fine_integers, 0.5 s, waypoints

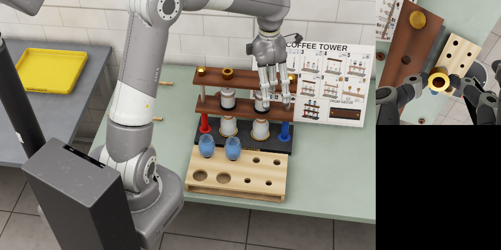R 599 -97 360, 0 0 -100, -71 -71 0, 28, tips 0 -26 175, 30 96 176, 0 25 178, -30 96 176. Base. Camera -469 -607 1451, 53 42 -74, 55 -83 -7
59920,-9657,36022,28998,-12028,10,2811,0,-2636,17539,3034,9646,17579,0,2505,17768,-3035,9641,17590,0,0,0

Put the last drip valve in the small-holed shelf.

65942,-5821,39258,29056,-12032,15,1402,0,-1715,17248,3034,9497,17570,0,1109,17343,-3034,9603,17607,-24,0,1
